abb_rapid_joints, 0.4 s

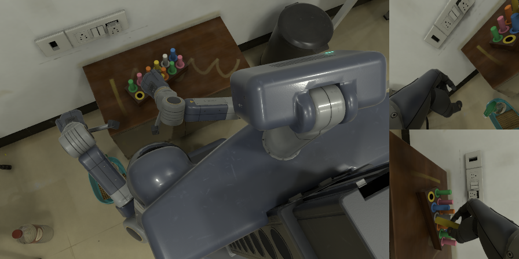R joints -22 29 -50 86 -32 -87 20, 458 80 511, 44 -48 -76, 80 59 10, 5, tips 15 32 124, 15 60 126, 7 45 63, -10 43 56, -22 41 51. L joints 100 20 -73 119 25 -85 -19, 392 383 529, 0 18 -98, -100 0 0, 17, tips 15 -24 124, 15 -69 125, 7 -43 74, -10 -40 66, -21 -39 60. Torso joints 222. Base. Camera -32 219 1479, 28 -17 -95, -43 -90 4
T_ROB_R: MoveAbsJ [-21.9,29.0,-50.1,86.3,-31.9,-86.9,19.7], vmax, fine, tool0;
T_ROB_R: g_MoveTo 5.3;
T_ROB_R: Set_thumb [15.2,32.1,124.4];
T_ROB_R: Set_index [15.5,60.2,125.8];
T_ROB_R: Set_middle [6.9,44.7,63.4];
T_ROB_R: Set_ring [-10.1,43.0,56.3];
T_ROB_R: Set_little [-21.6,41.3,51.4];
T_ROB_L: MoveAbsJ [100.5,20.2,-72.8,119.0,24.7,-84.9,-18.9], vmax, fine, tool0;
T_ROB_L: g_MoveTo 17.1;
T_ROB_L: Set_thumb [14.9,-24.1,124.0];
T_ROB_L: Set_index [15.3,-69.1,125.4];
T_ROB_L: Set_middle [6.5,-43.2,74.3];
T_ROB_L: Set_ring [-9.9,-40.2,66.0];
T_ROB_L: Set_little [-21.4,-38.7,59.6];
Set_torso [221.8];
Set_base [0.0,0.0,0.0];

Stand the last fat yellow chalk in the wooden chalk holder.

T_ROB_R: MoveAbsJ [-37.2,41.8,-52.9,61.6,-32.7,-86.0,20.1], vmax, fine, tool0;
T_ROB_R: g_MoveTo 0.0;
T_ROB_R: Set_thumb [16.1,42.2,121.9];
T_ROB_R: Set_index [16.8,51.0,122.9];
T_ROB_R: Set_middle [6.8,44.2,64.1];
T_ROB_R: Set_ring [-10.3,43.3,56.0];
T_ROB_R: Set_little [-21.0,40.6,52.1];
T_ROB_L: MoveAbsJ [100.5,20.1,-72.8,119.0,24.7,-84.9,-18.9], vmax, fine, tool0;
T_ROB_L: g_MoveTo 17.0;
T_ROB_L: Set_thumb [15.1,-24.9,124.0];
T_ROB_L: Set_index [15.2,-68.5,125.3];
T_ROB_L: Set_middle [6.5,-43.4,73.8];
T_ROB_L: Set_ring [-9.9,-40.2,66.1];
T_ROB_L: Set_little [-21.0,-38.5,59.1];
Set_base [0.0,0.1,0.0];
